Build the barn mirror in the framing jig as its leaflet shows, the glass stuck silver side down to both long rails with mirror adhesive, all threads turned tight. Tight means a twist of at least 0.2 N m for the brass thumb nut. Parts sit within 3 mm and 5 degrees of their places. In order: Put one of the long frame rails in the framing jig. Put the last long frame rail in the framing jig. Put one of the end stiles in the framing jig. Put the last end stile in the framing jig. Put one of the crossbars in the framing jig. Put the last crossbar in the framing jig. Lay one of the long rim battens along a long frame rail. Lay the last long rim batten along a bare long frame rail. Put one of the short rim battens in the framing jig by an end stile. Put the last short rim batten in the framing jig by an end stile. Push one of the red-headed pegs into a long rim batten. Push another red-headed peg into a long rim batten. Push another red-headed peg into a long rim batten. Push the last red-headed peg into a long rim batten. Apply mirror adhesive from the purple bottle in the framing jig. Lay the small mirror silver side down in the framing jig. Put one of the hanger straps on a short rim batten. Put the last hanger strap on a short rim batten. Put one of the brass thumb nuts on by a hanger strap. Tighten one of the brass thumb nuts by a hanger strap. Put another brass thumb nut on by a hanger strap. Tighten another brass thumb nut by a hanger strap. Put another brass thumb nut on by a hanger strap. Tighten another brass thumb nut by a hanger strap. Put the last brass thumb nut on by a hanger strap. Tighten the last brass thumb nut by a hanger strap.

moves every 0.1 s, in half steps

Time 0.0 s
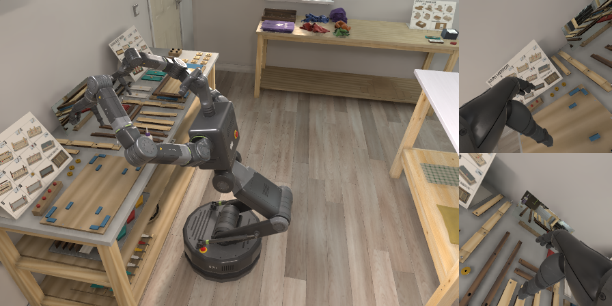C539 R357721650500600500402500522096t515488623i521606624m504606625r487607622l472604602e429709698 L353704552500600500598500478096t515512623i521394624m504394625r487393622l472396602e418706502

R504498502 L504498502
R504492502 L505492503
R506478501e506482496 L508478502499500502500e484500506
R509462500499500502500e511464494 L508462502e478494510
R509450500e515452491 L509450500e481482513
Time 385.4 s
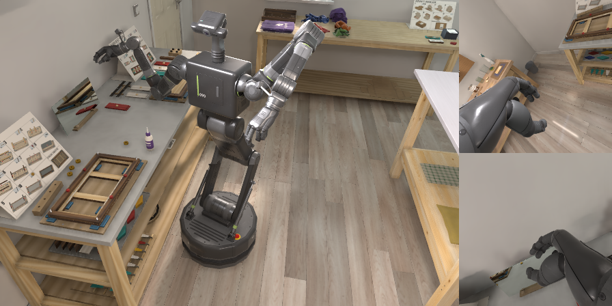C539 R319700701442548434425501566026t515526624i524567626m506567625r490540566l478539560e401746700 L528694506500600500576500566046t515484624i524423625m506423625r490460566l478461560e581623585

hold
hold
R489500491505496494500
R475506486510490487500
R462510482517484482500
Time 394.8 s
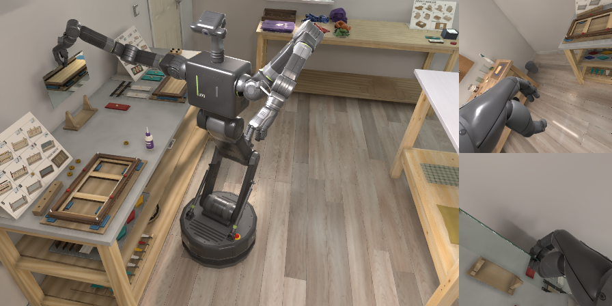C539 R280697681500600501402500520000t515542624i525554625m505554625r491538558l479541552e368689696 L527694506500600500576500566046t515484624i524423625m506423625r490460566l478461560e581623585

R549492523
R542494519
hold
hold
hold
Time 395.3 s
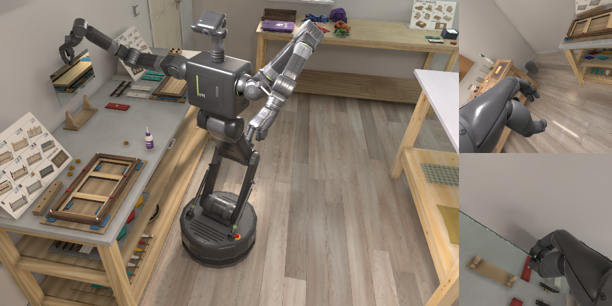C539 R287697684500600500402500520000t515542624i525554625m505554625r491538558l479541552e369696699 L528694506500600500576500566046t515484624i524423625m506423625r490460566l478461560e581623585

hold
hold
R503494497
R504494495
hold
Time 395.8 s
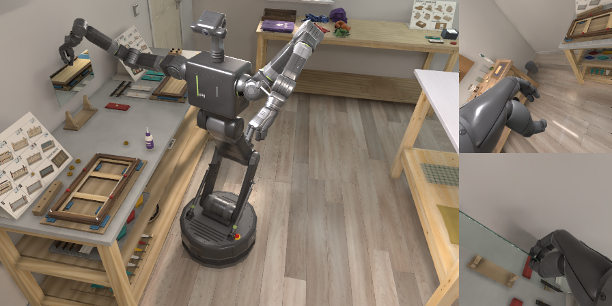C539 R287697684500600500402500520000t515542624i525554625m505554625r491538558l479541552e369696699 L528694506500600500576500566046t515484624i524423625m506423625r490460566l478461560e581623585

hold
hold
B501502501
B506507505
B512515510
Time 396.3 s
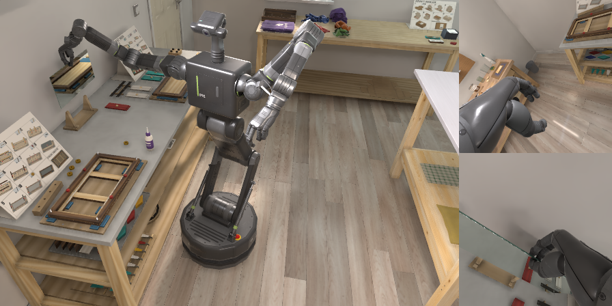C539 R287697681500600500402500519000t515542624i525554625m505554625r491538558l479541552e370696697 L529694505500600500575500566046t515484624i524423625m506423625r490460566l478461560e582623584

B518524516
B524532521
B530539526
B534543529
B537549532
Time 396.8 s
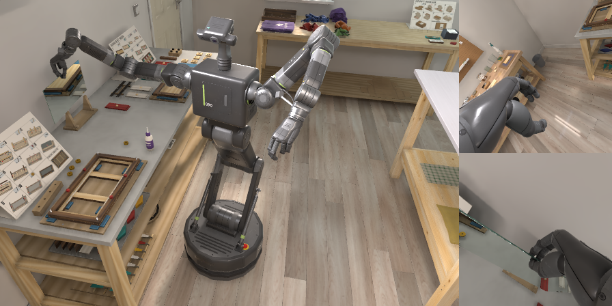C539 R292697639500600501401500510000t515542624i525554625m505554625r491538558l479541552e372695666 L550695485500600500569500573046t515484624i524423625m506423625r490460566l478461560e594623570

B539552534
B541555536
B541555536
B541556536
B540554536
